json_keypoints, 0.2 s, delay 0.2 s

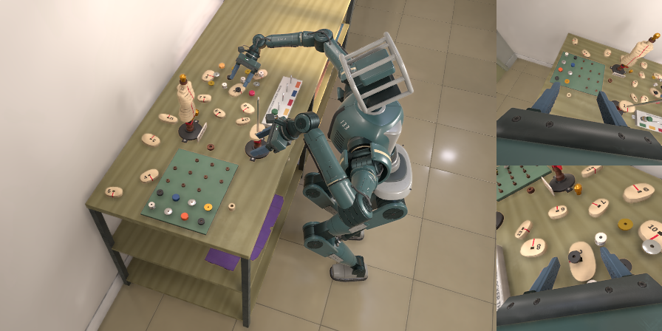R 564 -437 57, 45 58 -68, 79 -61 -1, 77. L 433 257 398, 72 -13 -68, -17 -98 0, 70. Base. Camera 383 1298 1585, 5 -62 -78, -100 -8 0
{"right": {"points": [510.7, -506.6, 139.2, 526.0, -407.3, 57.7, 602.4, -466.4, 57.2]}, "left": {"points": [346.9, 272.7, 479.8, 425.5, 213.1, 397.9, 441.0, 301.7, 397.7]}, "base": [0.0, 0.0, 0.000]}

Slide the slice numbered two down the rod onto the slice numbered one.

{"right": {"points": [514.3, -502.1, 126.5, 530.8, -403.8, 44.9, 604.7, -461.1, 44.5]}, "left": {"points": [346.7, 272.8, 479.8, 425.3, 213.1, 398.0, 440.8, 301.8, 397.8]}, "base": [0.0, -0.1, 0.000]}
